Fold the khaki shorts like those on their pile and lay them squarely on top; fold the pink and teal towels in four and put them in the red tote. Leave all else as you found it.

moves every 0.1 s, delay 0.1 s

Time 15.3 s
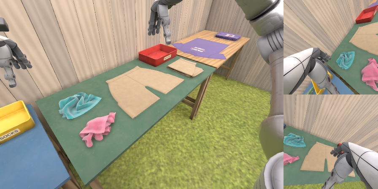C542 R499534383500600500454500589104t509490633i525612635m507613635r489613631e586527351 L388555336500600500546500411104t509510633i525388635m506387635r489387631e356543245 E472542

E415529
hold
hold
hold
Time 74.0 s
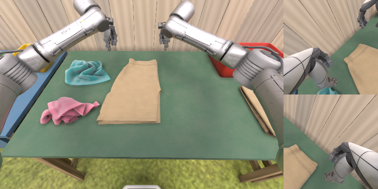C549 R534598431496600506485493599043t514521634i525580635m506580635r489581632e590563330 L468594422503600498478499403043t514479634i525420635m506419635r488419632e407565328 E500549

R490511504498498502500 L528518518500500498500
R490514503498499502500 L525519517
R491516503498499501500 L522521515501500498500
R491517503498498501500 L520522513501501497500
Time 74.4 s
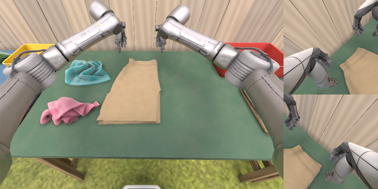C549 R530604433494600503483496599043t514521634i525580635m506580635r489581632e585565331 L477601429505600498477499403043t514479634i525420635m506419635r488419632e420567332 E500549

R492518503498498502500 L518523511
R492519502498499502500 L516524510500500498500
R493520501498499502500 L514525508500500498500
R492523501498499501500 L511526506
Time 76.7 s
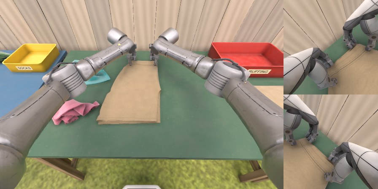C549 R523628435491600498481500598043t514521634i525580635m506580635r489581632e572574331 L488628436509600498477500403043t514479634i525420635m506419635r488419632e439577332 E500549

R500502498 L500501498
R500502498
R500503498 L500500497
R499503498 L500501497
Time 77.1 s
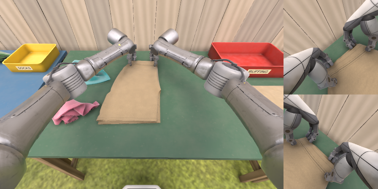C549 R523629435491600498480500598043t514521634i525580635m506580635r489581632e572574331 L488628436509600498477500403043t514479634i525420635m506419635r488419632e439577332 E500549

R499503498 L500502498
R500502498 L500502498
R501503497 L501501498
R500503497 L501501498
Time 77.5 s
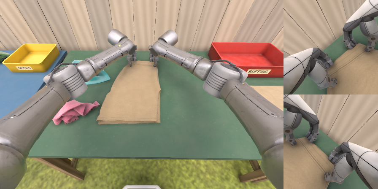C549 R523630435491600498480500598042t514522634i525580635m506580635r489581632e571575331 L488630436509600498477500403043t514479634i525420635m506419635r488419632e439578332 E500549

R500503498m500501500
L500501498m500501500
L500502498
L500503498
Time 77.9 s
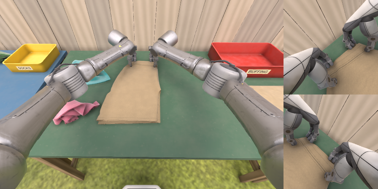C549 R523631436491600498481500598042t514522634i525580635m506580635r489581632e571575331 L488630436509600498477500403043t514479634i525420635m506420635r488419632e440578332 E500549

Rt500499501m500501501
L500502498
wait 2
Rt500501500i500499500m500499500r500498500 Lt500499500i500501500r500502500
Rt501505500i500495500m500495500r500495500 Lt501496500i500504500m500504500r500506500
Rt501506500r500494500
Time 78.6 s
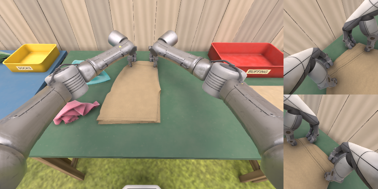C549 R523630436491600498481500598040t514523634i525579635m506579635r489579632e571575331 L488630437509600498477501403041t514478634i525421635m506421635r489421632e440578332 E500549

R500503498i500495500m500495500r500494500 Lt501496500i500504500m500504500r500506500
Rt501506500i500495500m500495500r500494500 L500502497t501496500i500504500m500504500r500506500
Rt501506500i500495500m500495500r500494500 Li500504500m500504500r500506500
Rt501507499i500495500m500495500r500494500 Lt501496500i500504500m500504500r500506499
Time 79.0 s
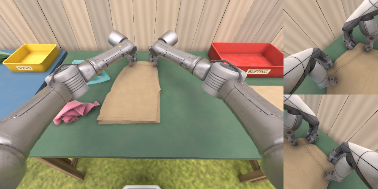C549 R523630436491600498480500598032t514525635i525574636m506573635r489572632e570575331 L488630436509600498476501403034t514475634i525425635m506425635r489427632e440578332 E500549

Rt500502499i500494500m500495500r500494500 Lt501496500i500505500m500504500r500506499
Ri500494500m500495500r500494500 Lt501496500i500505500m500504500r500506500
Ri500494500m500495500r500494500 L499503498t501495500i500505500m500504500r500505500
Ri500493500m500495500r500494499 Lt501495500i500506500m500504501r500505500
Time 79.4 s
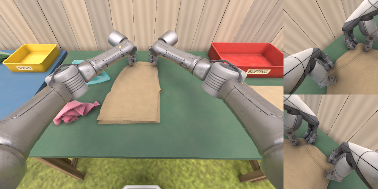C549 R523630436491600498480500598027t514525634i525568636m507568635r489565632e570575331 L489630436510600498476501403028t515473634i525429636m506429635r489434632e440578332 E500549

Ri500493500m500495500r500493499 Lt501494500i500506500m500504501r500506500
Ri500492499m500495500r500494499 L499503498499500500500t501494500i499507500m500505500r500505500
Ri500491499m500494500r500495500 Lt501493500i499508500m500506500r500506500
Ri499492499m500494500r500495500 Lt501493499i499508499m500506499r500506500
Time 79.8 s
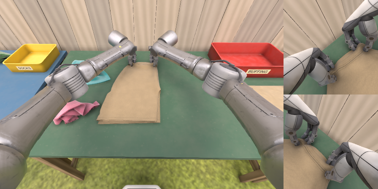C549 R522630436491600498480500598020t514525634i526560636m507563636r489557631e570575331 L489630437510600498476500403020t515470635i525434637m506433636r489441632e440578332 E500549

R501504497i499492499m500494499r500495500 L499503497t501492500i500509499m500506500r500506500
Ri499493498m500496499r500495500 Lt501496499i500509499m500506500r500506499
Rt502515497i498492497m499496498 L499503498i500509499m500506500
Rt503528493i496486494m499492496 L499503498i499509498m500504499
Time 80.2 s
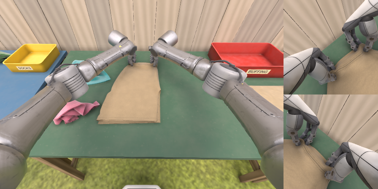C549 R523630436491600499480500598017t514524634i525555636m507560636r489554632e571575331 L489630437510600498476500403013t515468635i526441637m507438636r488447632e441578332 E500549

Rt504537488i495482492m499489495 Lt502484496i498508497m500504498r500499500
Rt503532488 Lt503472491i496513494m499507496r500499500
Rt503530489i496483492m500492497 Lt505462485i495517491m499510495
Rt503530488i495482491m499491496 Lt504467486
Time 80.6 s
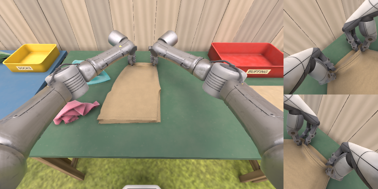C549 R522630436491600498480500598003t516535633i525552635m506556634r489553632e571575331 L489630437510600498476500403003t516462634i524446635m506440635r488447631e441578332 E500549

Rt503531488m499490496 L498502497t504468486
R501504497t504532487m499489496 Lt504468486m500509496r500501500
R502504495t504532487 L498503496t504468486i493515493r500502500
R502504495t504532487 L499503495t504468485i493516493m500510495
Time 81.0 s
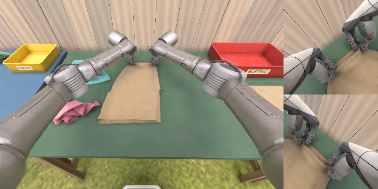C549 R523630435491600498480500598002t516535633i525552635m506555635r489553632e572576331 L488630436510600498476500403000t517460634i528447635m507440635r488447632e439578332 E500549

R502504495t504532487m499489495 L498503495t504468485
R502504495t504532487 L498503495t504467485
R502504495t504532487 L498503495t504468485i494517492
R503504495t504532487 L497503495t504468485m498511495
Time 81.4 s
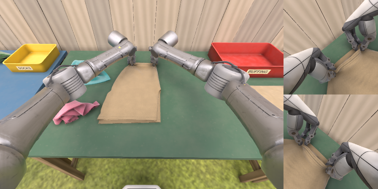C549 R523630434491600499480500598002t516535634i525552635m505555635r489553632e573576331 L489630435510599498476500403001t517460634i526446636m507440635r488448632e438579331 E500549

R503504495t504532487 L497503495t504468485i494519491
R503504495t504532487 Lt504468485
R503504495499500500500t504532487 L497503496t504468485
R503504495t504532487 L497503495t504468485
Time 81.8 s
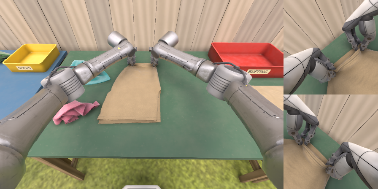C549 R523630433491600499480500598002t516536634i525553635m505555636r489553632e575577330 L488630434510599498476500403000t517459634i527445636m505440635r488449632e436580331 E500549

Rt504532487m501488495 Lt504468485
R502505497t504532486m501488494 L497504497t504468485i493519491
Rt504532486 Lt504469485
R502504498t504532486 Lt504469485
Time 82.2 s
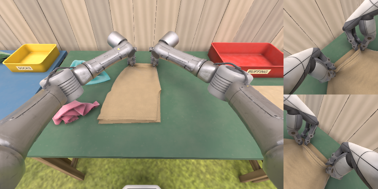C549 R523630433490600498480500598002t516536634i525553635m507555636r489553632e575577330 L488630433510599498476500403000t517459634i527445636m505440635r488449632e435581331 E500549

R502504498t504532486 Lt504469485
Rt504532486 Lt504469485
Rt504532486 Lt504469485
Rt504532486 Lt504469485
Rt504532486 Lt504469485
R502500497500500500500t504532486 L496500498t504469485
R502495496501500500500t504532486 L496495497500500500500t504469485
R502487495t504532486 L496487495501500500500t504469485
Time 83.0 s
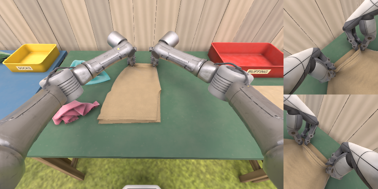C549 R523629432490600499480499598001t516536634i525553635m507555636r489553632e577577330 L488629432510599498476500403000t517459634i527445636m505440635r488449632e434581330 E500549

R502479493502500500500t504532486 L496479493502500500500t504469485
R501473490503500501500t504532486 L496473490502499500500t504469485
R502471487503500501500t504532486 L497471487502500500500t504469485
R502471485t504532486 L497471485502500500500t504469485
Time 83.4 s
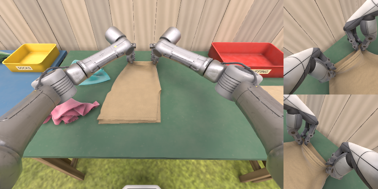C549 R523619428489599503480495598001t516536634i525553635m507555636r489553632e584576328 L488618428511599501476504403000t517459634i527445636m505441635r488449631e427580329 E500549

R502472482502499500500t504532486 L497472483502500500500t504469485
R502474481t504532486 L497475482502500500500t504469485
R502478482501500500500t504532486e514493497 L497478482502500500500t504469485
R502484485501500501500t504532486e511494498 L497483485t504469485
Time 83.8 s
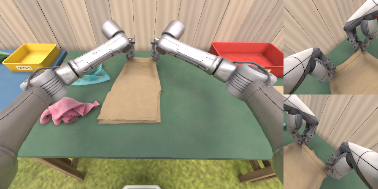C549 R523609421489599505480493598001t516536634i525553635m507555636r489552632e591574327 L488609422511599505476507403000t517459634i527445636m505441635r488449631e420580328 E500549

R502488489t504532486 L497488489t504469485
R502494493500500500500t504532486 L497494494500500500500t504469485
Rt504532486 Lt504469485
Rt504532486 L497499499t504469485
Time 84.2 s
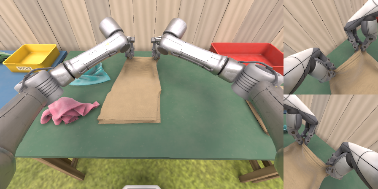C549 R522608419489599505480492598001t516536634i525553635m507555636r489552632e594573326 L488607419512599505476507403000t517459634i527445636m505441635r488449631e418580327 E500549

Rt504532486 Lt504469485
Rt504532486 Lt504469485
Rt504532486 Lt504469485
R502497499t504532486 Lt504469485
R502494496t504532486 L497495496t504469485
R501490492t504532486 L498491492t504469485
R501484486t504532486 L498485486t504469485
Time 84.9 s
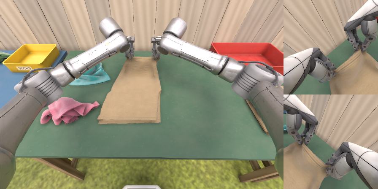C549 R522606417489599505480492598001t516536634i525553635m507555636r489552632e595573326 L488606418512599505476507403000t517459634i527445636m505441635r488449631e417580327 E500549

R500480482t504532486 L499482481t504469485e490495499
R500478476t504532486 L500480476t504469485e488495498
R500479472t504532486 L499480472t504469485e487497496
R500482469500500500500t504532486 L499482469500500500500t504469485e487499495
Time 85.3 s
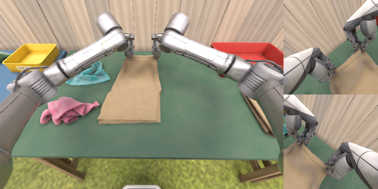C549 R522598408489599506480492598001t516536634i525552635m507555636r489552632e600570324 L488599409512599505477508403000t517459634i527445636m505441635r488449631e412579326 E500549

R500485468t504532486 L499485467t504469485
R500488469t504532486 L499489468t504469485
R500491471t504532486 L499492472t504469485
R500495476t504532486 L499495477t504469485
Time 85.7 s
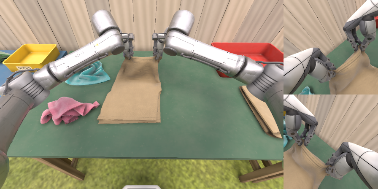C549 R522594396489599506480491598001t516536634i525552635m507555636r489552632e606570322 L488594397512599506477508403000t517459634i527445636m505441635r488449631e406580323 E500549

R500497483t504532486 L499497483t504469485
R500497490t504532486 L499498491t504469485
Rt504532486 L499499496t504469485
Rt504532486 Lt504469485
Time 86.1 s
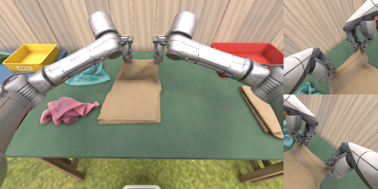C549 R522593392489599506480492598001t516536634i525552635m507555636r489552632e607571321 L487593392512599505477508403000t517459634i527445636m505441635r488449631e405580323 E500549

Rt504532486 Lt504469485
Rt504532486 Lt504469485
Rt504532486 Lt504469485
Rt504532486 Lt504469485 B494500500
Rt504532486 Lt504469485 B481500500
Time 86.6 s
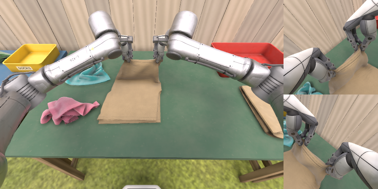C549 R522593392489599506480492598001t516536634i525552635m507555636r489552632e607571320 L487594392512599505477508403000t517459634i527445636m505441635r488449631e405580322 E500549

Rt504532486 Lt504469485 B465501500
Rt504532486 Lt504469485 B453501500
Rt504532486 Lt504469485 B448501499
Rt504532486 Lt504469485 B450500499
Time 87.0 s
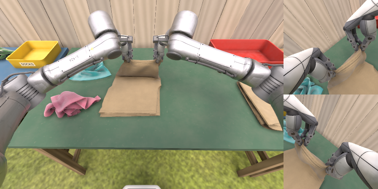C549 R522593391489599506480492598001t516536634i525553635m507555636r489552632e607570317 L487593391512599505477508403000t517459634i527445636m505441635r488449631e405580319 E500549

Rt504532486 Lt504469485 B459500500
Rt504532486 Lt504469485 B473500500
Rt504532486 Lt504469485
Rt504532486 Lt504469485
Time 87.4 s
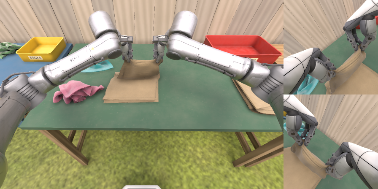C548 R522593393489599506480492598001t516536634i525552635m507555636r489552632e607571322 L487593393512599506477508403000t517459634i527445636m505441635r488449631e405581324 E500549

Rt504532486 Lt504469485
Rt504532486 Lt504469485
Rt504532486 Lt504469485
Rt504532486 Lt504469485
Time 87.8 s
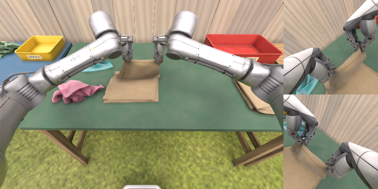C549 R522593391489599506480492598001t516536634i525552635m507555636r489552632e607571320 L487594392512599505477508403000t517459634i527445636m505441635r488449631e405580322 E500549

Rt504532486 Lt504469485
Rt504532486 Lt504469485
Rt504532486 Lt504469485
Rt504532486 Lt504469485
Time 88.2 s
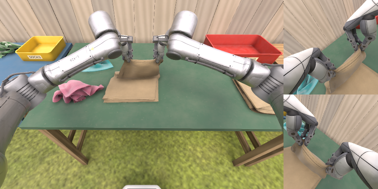C549 R522593392489599506480492598001t516536634i525552635m507555636r489552632e607571320 L487594392512599505477508403000t517459634i527445636m505441635r488449631e405580322 E500549

Rt504532486 Lt504469485
Rt504532486 Lt504469485
R500500496t504532486 L500500496t504469485
R499502492t504532486 L500502492t504469485
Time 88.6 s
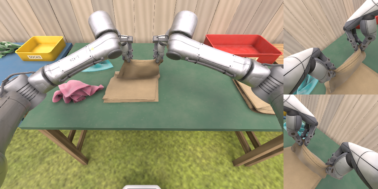C549 R522593391489599506480492598001t516536634i525552635m507555636r489552632e607571320 L487594392512599505477508403000t517459634i527445636m505441635r488449631e405580322 E500549

R499505487t504532486 L500505487t504469485
R499508483499500500500t504532486 L500507482499500500500t504469485
R499511479t504532486 L500510478t504469485
R499514476499500500500t504532486 L500513476499500501500t504469485
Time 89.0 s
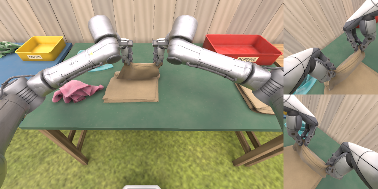C549 R521596386489599505480493598001t516536634i525552635m507555636r489552632e609574318 L487596386512599505477507403000t517459634i527445636m505441635r488449631e403584320 E500549

R499516475498499499500t504532486 L501515476498500501500t504469485
R499516476t504532486 L501517476t504469485
R499517477498500499500t504532486 L500517478498500500500t504469485
R499518478498500500500t504532486 L500518478498500500500t504469485
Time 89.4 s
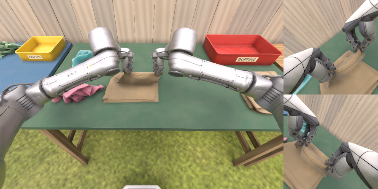C549 R521604375490599503480495598001t516536634i525552635m507555636r489552632e611579315 L487604376511599502477505403000t517459634i527445636m505441635r488449631e400590316 E500549

R499520479497500500500t504532486 L500519479498500501500t504469485
R500521481497500500500t504532486 L500521480498500501500t504469485
R500520482497500499500t504532486 L500521483497500501500t504469485
R500518485t504532486e502509494 L500519485t504469485
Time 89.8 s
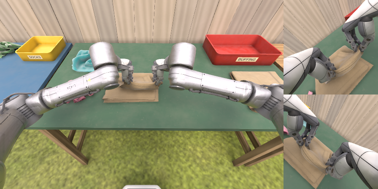C549 R521613367490599499480499598001t516536634i525552635m507555636r489552632e612585312 L487613368510600499477502403000t517459634i527445636m505441635r488449631e399595312 E500549

R499515488t504532486e502505496 L500515488498500500500t504469485
R500511491499499500500t504532486e501506496 L500511491t504469485
R500506495t504532486e500504498 L500506495t504469485
R500502498499500500500t504532486 Lt504469485
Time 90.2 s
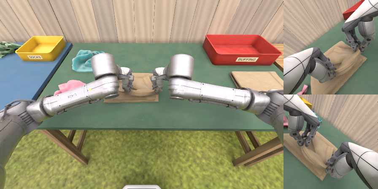C549 R521618364490600498480500598001t516536634i525552635m507555636r489552632e613588310 L487618364510599498477500403000t517459634i527445636m505441635r488449631e398599309 E500549

Rt504532486 Lt504469485
Rt504532486 Lt504469485
Rt504532486 Lt504469485
Rt504532486 Lt504469485
Rt504532486 Lt504469485
Rt504532486 L499500500t504469485
R500499500t504532486 Lt504469485
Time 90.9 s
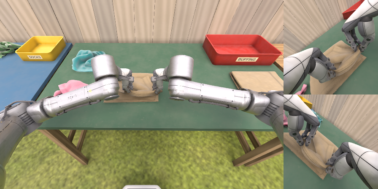C549 R521618364490600498480500598001t516536634i525552635m507555636r489552632e613587310 L487618364510599498477500403000t517459634i527445636m505441635r488449631e398599309 E500549

Rt504532486 Lt504469485
R500499499t504532486 Lt504469485
Rt504532486 Lt504469485
R500500498t504532486 Lt504469485
R500501497t504532486 L500501498t504469485
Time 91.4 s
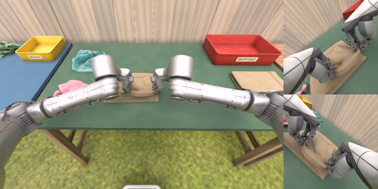C549 R521619364490600498480500598001t516536634i525552635m507555636r489552632e613587310 L487619364510599498477500403000t517459634i527445636m505441635r488449631e398599309 E500549

R500503496t504532486 L500503496t504469485
R500506494t504532486 L500506494t504469485
R500508493t504532486 L500508492t504469485
R500510491t504532486 L500510491t504469485
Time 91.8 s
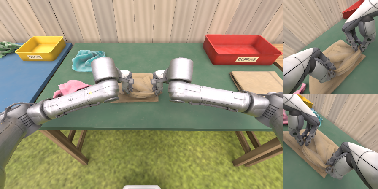C549 R521621362490600498480500598001t516536634i525552635m507555636r489552632e613589309 L487621362510599498477500403000t517459634i527445636m505441635r488449631e398601308 E500549

R500511490t504532486 L501510491t504469485
R500510491t504532486 L501509491t504469485e497503495
R500508492t504532486 L500508492500501500500t504469485e497502496
R499506494501500500500t504532486 L499506495t504469485
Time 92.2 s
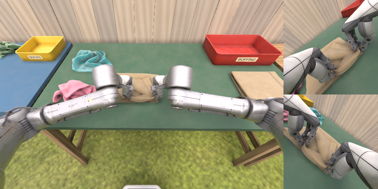C549 R520626358490600498480500598001t516536634i525552635m507555636r489552632e614593307 L487626359510599498476500403000t517459634i527445636m505441635r488449631e397603305 E500549

R499504496t504532486 L499504496t504469485
Rt504532486 Lt504469485
Rt504532486 Lt504469485
Rt504532486 Lt504469485
Rt504532486 Lt504469485
Rt504532486 Lt504469485
Rt503531487i495482491 Lt504469486
R500499498498500500500t502520493i498493496m499498497r500507501 L500499499499500501500t501481492i496508496m501502498r500492501
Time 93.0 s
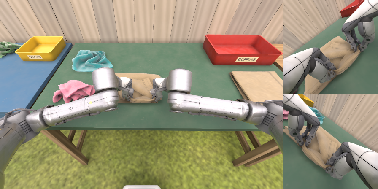C549 R520627358490600498480500598001t516536634i525552635m507555636r489552632e614594306 L487627358510600497476500403000t517459634i527445636m505441635r488449631e396603305 E500549

R500499498497500500500t499499499i501515502m500515500r500521502 L500499498497500501500t498504499i499488500m501487500r500478502
R500499498497500499500t497483501i500524501m499529502r500531501 L501499498497500501500t496521500i500477500m501479500r500468502
R500499498497500499500t496479501i500528500m499525500r500522500 L501499498497500501500t496526501i500474499r500477500
R500499498496500499500i499523498m499518499r500509498 L500499498497500501500i499480499m500486500r500490498
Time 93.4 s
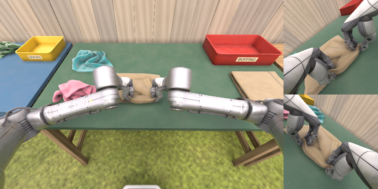C549 R520627357491599493480505598042t514521635i525577636m506580636r489581633e613593307 L487627358508599493476495403041t514478634i526421636m507421635r488418633e397602306 E500549

R500499498496500499500t499494499i499518497m499511497r500504498 L500499498497499500500t499508500i499491499m500494500r500497498
R500499498496500499500i499512498m500508499 L500499497496499500500t500501500i499498500
R500499498497500500500t500501500i499507499 L500499497496500501500
R500499498497500500500i500502500m500501500 L500499498497500501500t500499500
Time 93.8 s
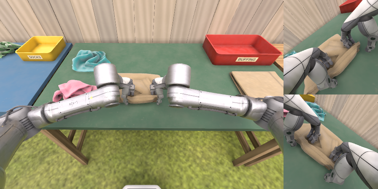C549 R521627356492599488480510597055t513518634i524591633m506589634r489584631e613591308 L487627357507599488477490403049t513482634i525416635m507417635r488417632e398602307 E500549

R500499497497500499500i500499501m500499501 L500499498497500501500i500501500
R499499498496500499500i500498501m501498501 L500499498497500501500
R499499498496500499500i501496501m501497501 L500498498497500501500
Ri501495501m501496501
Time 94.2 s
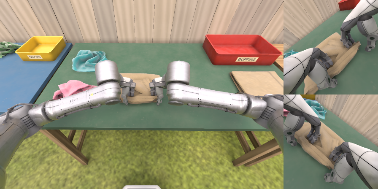C549 R520626356493598483480515597053t513519634i524588634m507587635r489584631e612590310 L487626356506598483477485404048t513482634i525417635m507417635r488417632e399601308 E500549

Ri501495501m500496501
Ri500496501m500496500
Ri500496501
Rm500498500
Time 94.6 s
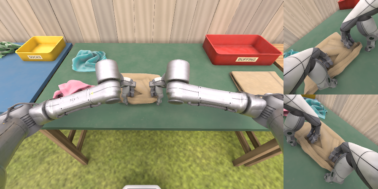C549 R520626356493598483480515597048t513519634i525583636m507583635r489584631e612590310 L487626356506598483477485404048t513482634i525417635m507417635r488417632e399600309 E500549

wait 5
Ri500500499
hold
Rm499500500
hold
hold
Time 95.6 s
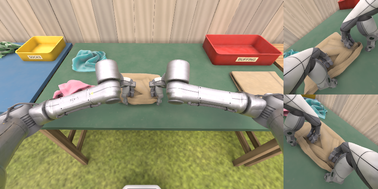C549 R520626356493598483480515597048t513519634i525582635m506583635r489584631e612590310 L487626356506598483477485404048t513482634i525417635m507417635r488417632e399600309 E500549

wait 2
R500500497 L500500497499500500500
R500500494499499500500m501500500 L500500495
R500501491498499500500 L500500492498500500500
R500501489497500499500i500500501 L500500489498500500500
